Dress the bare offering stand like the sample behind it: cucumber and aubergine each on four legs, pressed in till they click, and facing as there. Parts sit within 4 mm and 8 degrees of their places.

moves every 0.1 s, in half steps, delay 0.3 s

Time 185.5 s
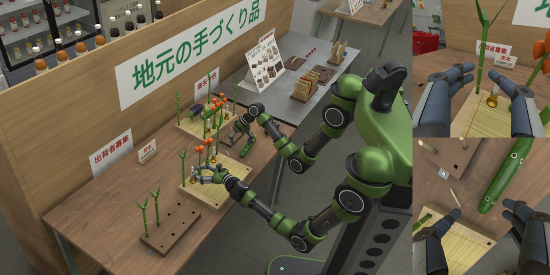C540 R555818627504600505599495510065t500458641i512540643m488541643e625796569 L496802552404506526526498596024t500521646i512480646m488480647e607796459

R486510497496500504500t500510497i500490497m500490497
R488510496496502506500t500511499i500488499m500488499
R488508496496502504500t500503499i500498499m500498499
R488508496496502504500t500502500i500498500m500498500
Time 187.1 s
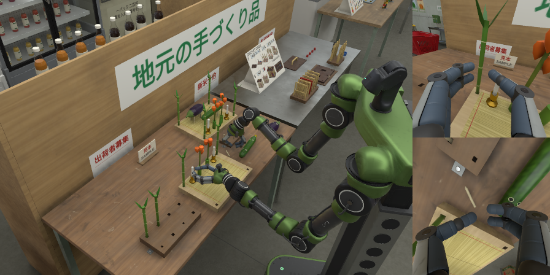C540 R546825626497600499600503509017t500483628i512517630m488517630e624795570 L496802552404506526526498596024t500521646i512480646m488480647e607796459

R486506495
R488506496
R488510496
R490514496
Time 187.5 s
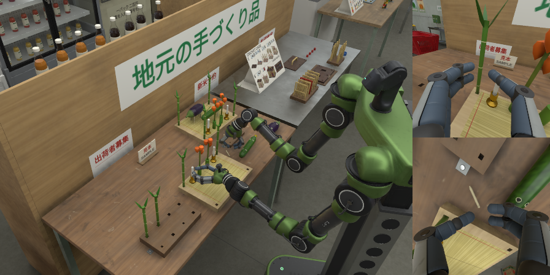C540 R543827625496600499600504509020t500481629i512518631m488518631e622795570 L496802552404506526526498596024t500521646i512480646m488480647e607796459

R492514494
R496508496
hold
R502500498
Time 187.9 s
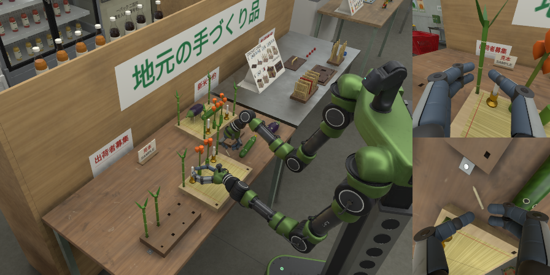C540 R541829625496600499600504509020t500481629i512518631m488518631e622795570 L496802552404506526526498596024t500521646i512480646m488480647e607796459

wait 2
R502514498
R502530498
R502540498
R500540498498502500500
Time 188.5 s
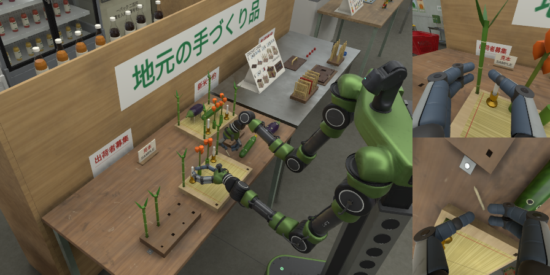C540 R540830625496600499600504509020t500481629i512518631m488518631e622795570 L496802552404506526526498596024t500521646i512480646m488480647e607796459

R500536498
R500530498
R502518498
hold
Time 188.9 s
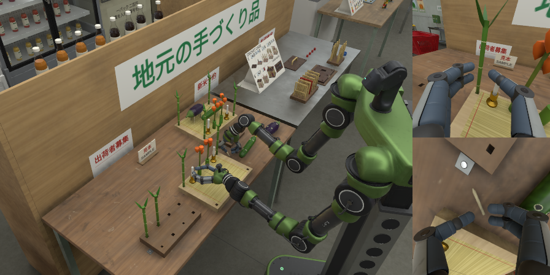C540 R540836625496600499600504509020t500481629i512518631m488518631e622795569 L496802552404506526526498596024t500521646i512480646m488480647e607796459

hold
hold
Rt500504500i500496500m500496500
Rt500505500i500495500m500495500
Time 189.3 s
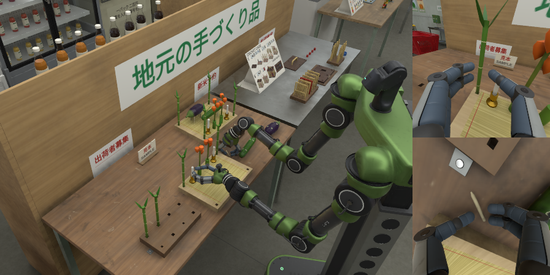C540 R540840625496600498600504508020t500481629i512518631m488518631e623795569 L496802552404506526526498596024t500521646i512480646m488480647e607796459

Rt500505500i500495500m500495500
Rt500505500i500495500m500495500
Rt500505500i500495500m500495500
Rt500505500i500495500m500495500
Rt500505500i500495500m500495500
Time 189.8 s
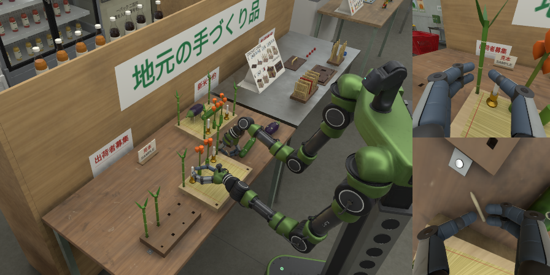C540 R540840625496600498600504508012t500485629i512514631m488514631e623795569 L496802552404506526526498596024t500521646i512480646m488480647e607796459

Rt500505500i500495500m500495500
R502500498t500501500i500499500m500499500
Rt500502498i500498498m500498498
hold
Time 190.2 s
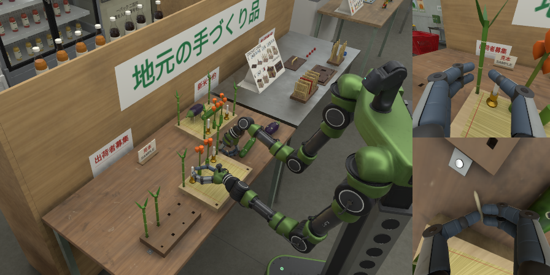C540 R540840625496600498600504508001t500491630i512509631m488509631e623795569 L496802552404506526526498596024t500521646i512480646m488480647e607796459

Rt500504498i500497498m500497498
hold
R500500498t500503499
hold
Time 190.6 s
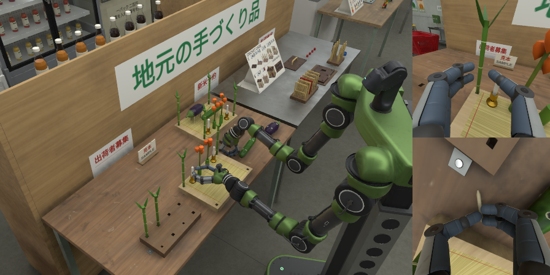C540 R540840625496600498600504508000t500492629i512508630m488508631e623795569 L496802552404506526526498596024t500521646i512480646m488480647e607796459

hold
R502500498
hold
hold
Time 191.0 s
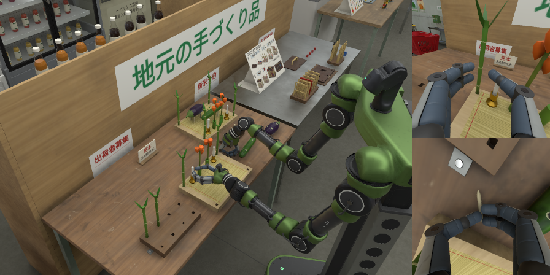C540 R540840625496600498600504508000t500493629i512508631m488508631e623795569 L496802552404506526526498596024t500521646i512480646m488480647e607796459

hold
R502494498
R502488498
R502480498
R502476498
R502470498
R502466498i500497499m500499500
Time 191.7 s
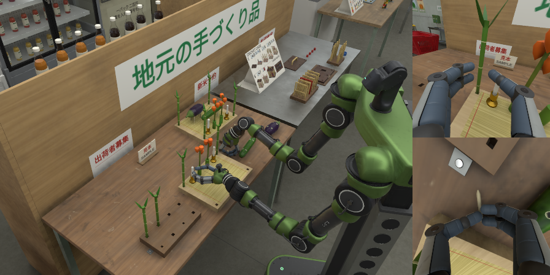C540 R540840625496600498600504508000t500493629i512507630m488507630e623795569 L496802552404506526526498596024t500521646i512480646m488480647e607796459

R502460498
R502460500
R502470500
hold
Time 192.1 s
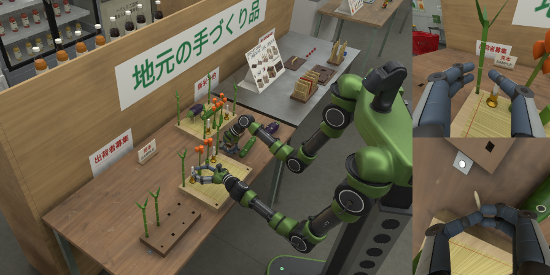C540 R541835625496600498600504508000t500493629i512507630m488505629e623795569 L496802552404506526526498596024t500521646i512480646m488480647e607796459

R502492498
hold
hold
hold
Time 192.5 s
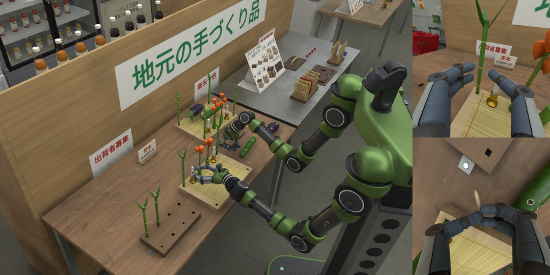C540 R541830625496600498600504508000t500493629i512507631m488505629e622795570 L496802552404506526526498596024t500521646i512480646m488480647e607796459

R524486509504496498500
R549474522510490492500
R570474542525474477500
R578482557539458463500
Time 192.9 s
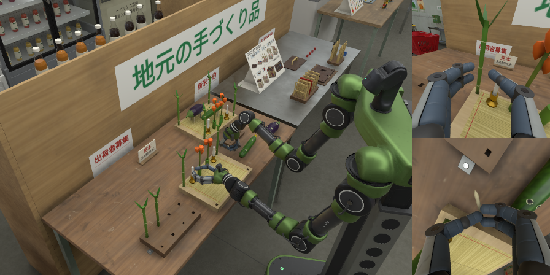C540 R541830625496600498600504508000t500493629i512507631m488505629e622795570 L496802552404506526526498596024t500521646i512480646m488480647e607796459

R581486569550446452500
R583480579554440446500
R585470585552438440500
R587460589550436436500
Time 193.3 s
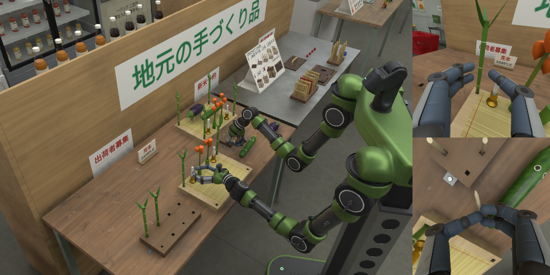C540 R552827633509599514596488523000t500493629i512507631m488505629e623795570 L497802552404506526526498596024t500521646i512480646m488480647e607796459

R589450591548436432500
R591442593544438430500
R593436591539438425500
R593434587535440419500
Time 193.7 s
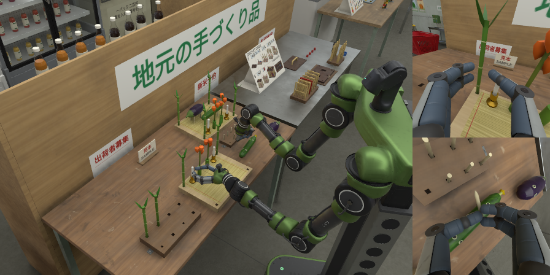C540 R569821650531579553568443547000t500493629i512507631m488505629e622795571 L496802552404506526526498596024t500521646i512480646m488480647e607796459

R593436579531442413500
R591438571527444407500
R584442561518446401500
R576448551512446395500
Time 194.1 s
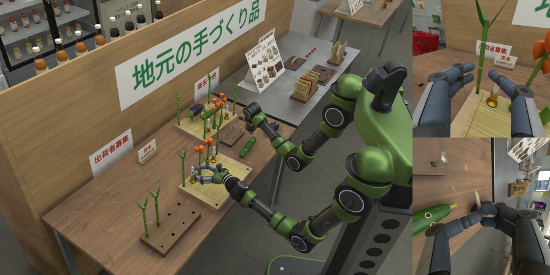C540 R584810666536550579517413547000t500493629i512507631m488505629e623795571 L496802552404506526526498596024t500521646i512480646m488480647e607796459

R563458540506450392500
R551468530502452388500
R537480521496456386500t500502499i500496498m500499500
R524490513492460386500
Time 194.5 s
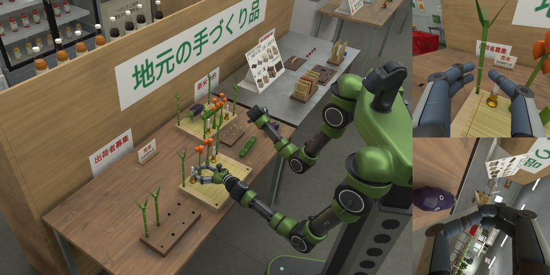C540 R596801675531526591461416537000t500493629i512507631m488505629e626796569 L496802552404506526526498596024t500521646i512480646m488480647e607796459

R514498505490468400500
R506504500491476420500
R502504498494486450500
hold
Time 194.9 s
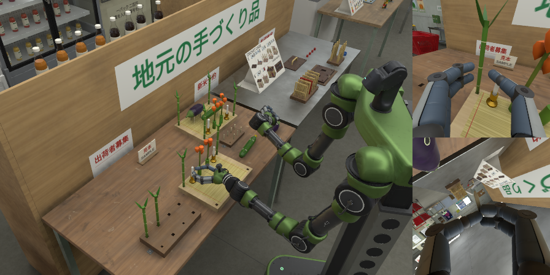C540 R602798679518513597411460522000t500493629i512507631m488504630e631798564 L496802552404506526526498596024t500521646i512480646m488480647e607796459

hold
hold
hold
R502512494502500502500
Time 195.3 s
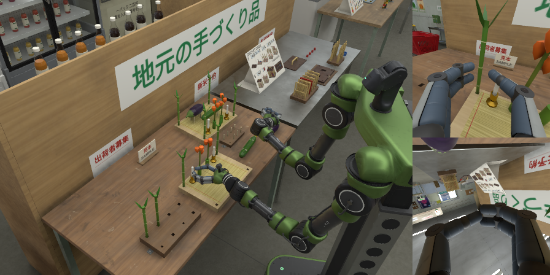C540 R602799679514512598402489515000t500493629i512507631m488504630e633799562 L496802552404506526526498596024t500521646i512480646m488480647e607796459

R502526492
R500538492500500504500
R500538492500500504500
R500526494
hold
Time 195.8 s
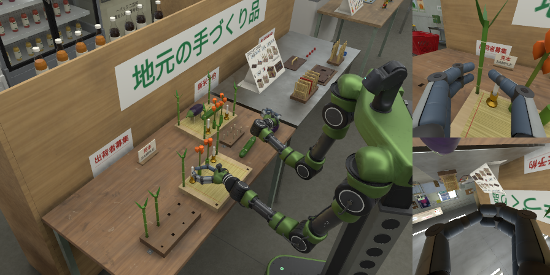C540 R602800679514511598402488515000t500493629i512507631m488504630e634799561 L496802552404506526526498596024t500521646i512480646m488480647e607796459

R500502498
hold
hold
hold
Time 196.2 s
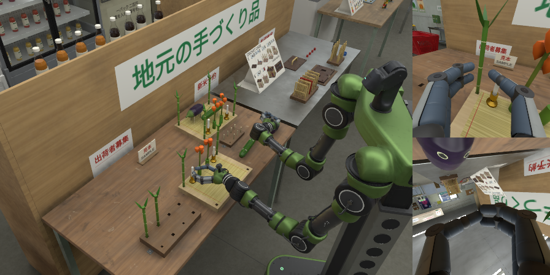C540 R602806678514512598402487515000t500493629i512507631m488504630e634799561 L496802552404506526526498596024t500521646i512480646m488480647e607796459

R502510500
R502522500502500498500
R500534502
R500536502504500498500
R500538502504500498500
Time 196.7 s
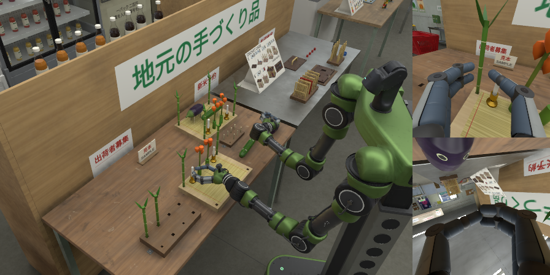C540 R602806678514512598402486515000t500493629i512507631m488504630e634799561 L496802552404506526526498596024t500521646i512480646m488480647e607796459

R500534502
R502524500502500498500
hold
hold
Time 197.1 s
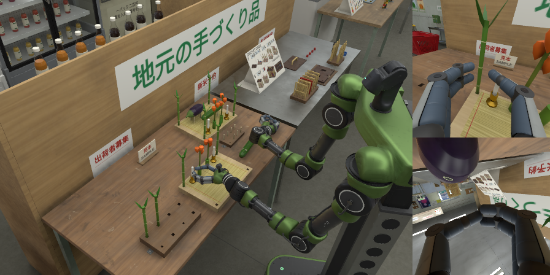C540 R601812679514510599402488515000t500493629i512507631m488504630e633799561 L496802552404506526526498596024t500521646i512480646m488480647e607796459

R502498498
hold
hold
R502500498
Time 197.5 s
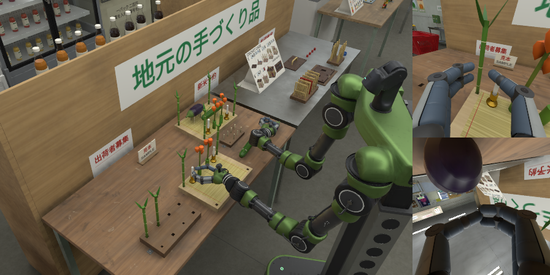C540 R601816679514509599402488515000t500493629i512507631m488504630e633799562 L496802552404506526526498596024t500521646i512480646m488480647e607796459

R500504498
R500508496
R500510496
R502512494
R502512492
R502510492
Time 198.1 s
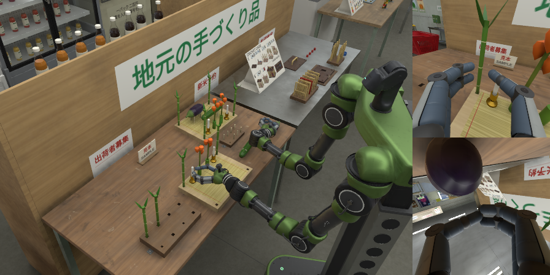C540 R601817679514509599402488515000t500493629i512507631m488504630e633799562 L496802552404506526526498596024t500521646i512480646m488480647e607796459

R502508494
hold
hold
hold
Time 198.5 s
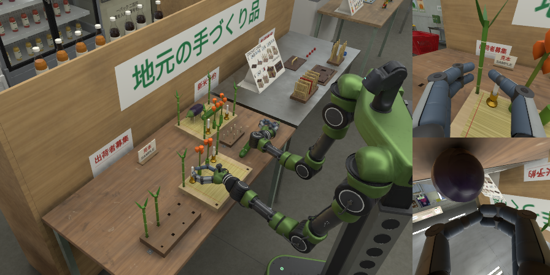C540 R601819678514509599402488515000t500493629i512507631m488504630e633799562 L496802552404506526526498596024t500521646i512480646m488480647e607796459

hold
hold
hold
hold
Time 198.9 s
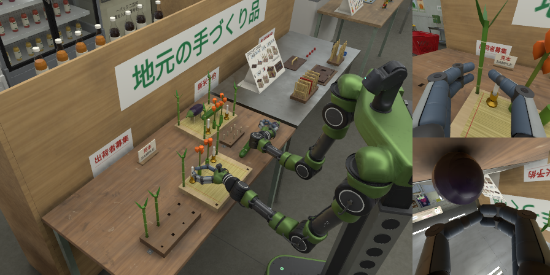C540 R601819678514509599402488515000t500493629i512507631m488504630e633799562 L496802552404506526526498596024t500521646i512480646m488480647e607796459

R500498498t500502499i500498499
Rt500501500i500499500
Rt500499500i500501500m500501500
Rt500497500i500503500m500503500
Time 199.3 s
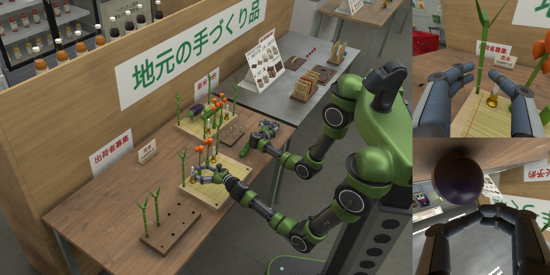C540 R601819678514509599402488515000t500493629i512507631m488504630e633799562 L496802552404506526526498596024t500521646i512480646m488480647e607796459

R502498498t500495500i500505500m500505500
R502498494t500492500i500508500m500509501
R499494480i500506500m500508501
R497486464
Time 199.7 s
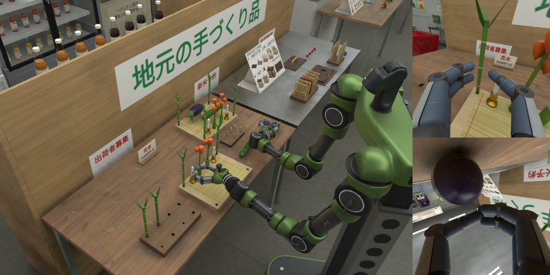C540 R601820678514509599402488515000t500491629i512508631m488506630e633799562 L496802552404506526526498596024t500521646i512480646m488480647e607796459

R497460464
R499434474
R501424486
R502432494
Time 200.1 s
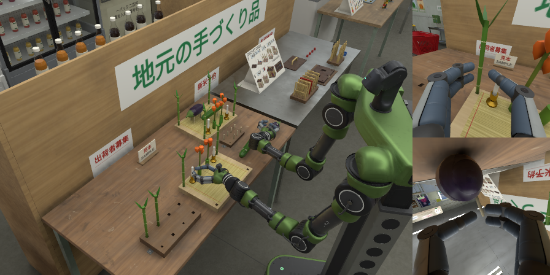C540 R601819675514509599402488515013t500484629i512515631m488514631e634799560 L496802552404506526526498596024t500521646i512480646m488480647e607796459

R502454496
hold
R502490498
hold
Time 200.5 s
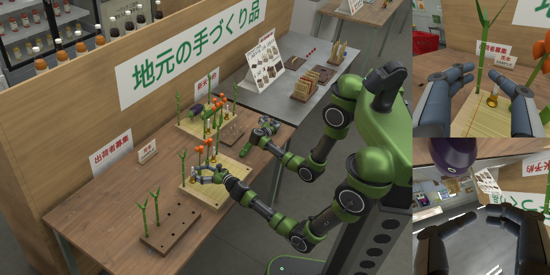C540 R600807672514509599402488515013t500484629i512515631m488515631e636799558 L496802552404506526526498596024t500521646i512480646m488480647e607796459

hold
Rt500497502i500502502m500503502
Rt500485512i500515511m500515511
Rt500463518i500536518m500536518
Rt500450514i500548514m500548514
Rt500457505i500544505m500544505
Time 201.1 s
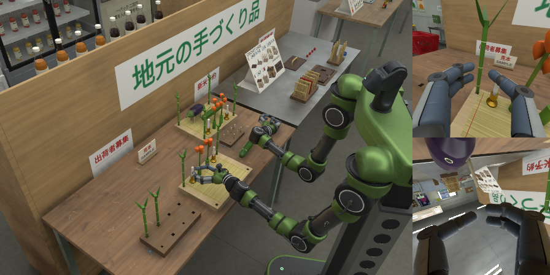C540 R600806672514509599402488515014t500484630i512515631m488515631e636799558 L496802552404506526526498596024t500521646i512480646m488480647e607796459

hold
Rt500489497i500513497m500513497
hold
Rt500498499i500502499m500502499
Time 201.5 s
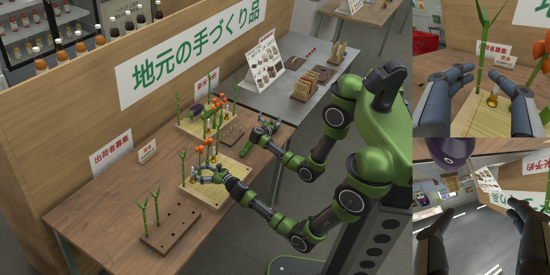C540 R600806672514509599402488515108t500436648i512561649m488561649e636799558 L496802552404506526526498596024t500521646i512480646m488480647e607796459

R498498498502502508500t500508500i500492500m500492500
R494500498505508524500t500512500i500487500m500487500
R488500498510514544500t500512500i500488500m500488500
R484500499514522562500t500511500i500489500m500489500
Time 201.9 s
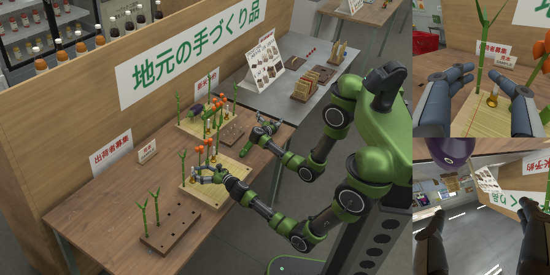C540 R600806672514509599402488515126t500425645i512574646m488574646e636799558 L496802552404506526526498596024t500521646i512480646m488480647e607796459

R484496501519530575500t500511500i500489500m500489500
R486492505521538587500t500511500i500488500m500488500
R492492506521544593500t500511500i500489500m500489500
R498492508519548593500t500511500i500489500m500488500
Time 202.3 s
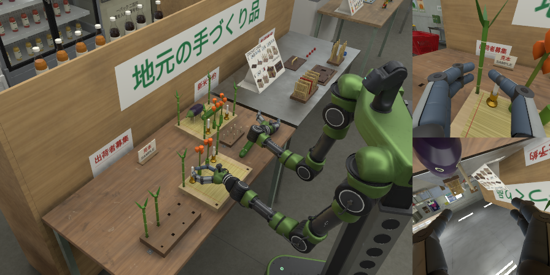C540 R599806672519507598407468520104t500439646i512560647m488560647e633799560 L496802552404506526526498596024t500521646i512480646m488480647e607796459

R502492510517552591500t500511500i500488500m500488500
R504492510515556590500t500511500i500488500m500488500
R506494510511558588500t500512500i500488500m500488500
R508498508507560586500t500512500i500488500m500488500
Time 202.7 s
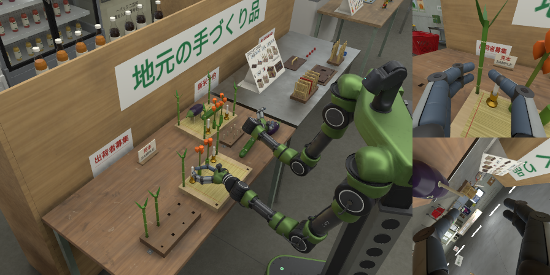C540 R597805674538509592442425531077t500452646i512546647m488546647e627797567 L496802552404506526526498596024t500521646i512480646m488480647e607796459

R508498508503560582500t500512500i500488500m500488500
R506500506501562580500t500513500i500487500m500488500
R506498506497560578500t500513500i500487500m500487500
R506500506493560576500t500504500i500498500m500498500
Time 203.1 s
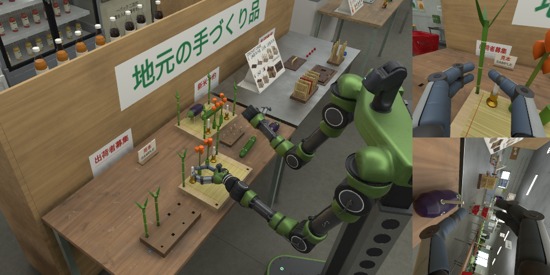C540 R598805675557527577498406534049t500466646i512532647m488532647e622794575 L496802552404506526526498596024t500521646i512480646m488480647e607796459

R504498504489558576500t500505498i500496499m500495499
R504494504485558575500t500504500i500496500m500496500
R504492500481556573500t500504499i500497499m500497499
R506488500479554573500t500505499i500496499m500496499
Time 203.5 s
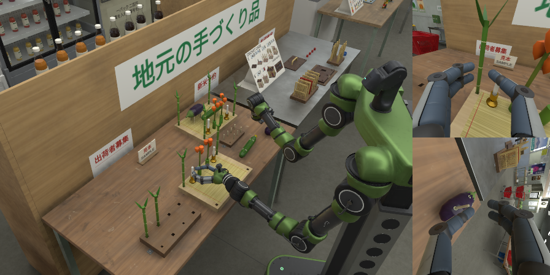C540 R599806676562556555551418526022t500480646i512519647m488519647e620790583 L496802552404506526526498596024t500521646i512480646m488480647e607796459

R508486498476548569500t500502500i500497500m500497500
R510482496478542563500t500502500i500498500m500498500
R510484494480536553500t500503499i500497499m500497499
R510490494482530545500t500501500i500499500m500499500
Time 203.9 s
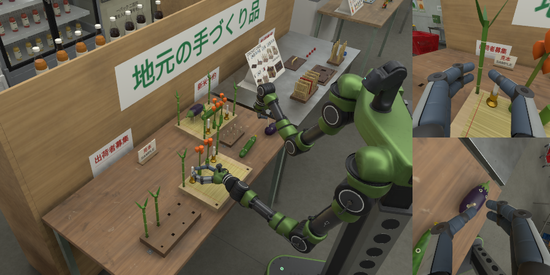C540 R599806676546584530586449509015t500484645i512516646m488516646e624787591 L496802552404506526526498596024t500521646i512480646m488480647e607796459

R510508496485520533500t500503499i500497499m500497499
R508532496491512520500t500499501i500501501m500501501
R504542496t500498501i500501501
R502532496
